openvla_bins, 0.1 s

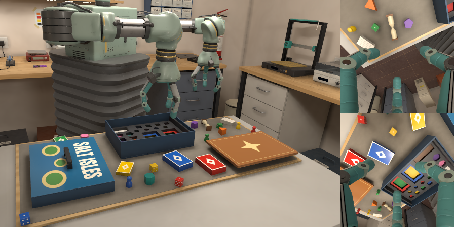R -24 -17 909, -7 93 36, -61 -33 73, 79, tips 0 -53 147, 38 22 147, -38 22 147. L 149 -113 1235, -6 93 36, -88 12 -47, 78, tips 0 53 147, 38 -22 147, -38 -22 147. Base. Camera 501, 6 -93 -36

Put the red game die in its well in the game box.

133 139 120 130 104 119 107 128 130 128 125 127 128 131 127 128 138 145 127 127 137 132 106 128 126 128 125 129 128 131 129 128 128 128 128
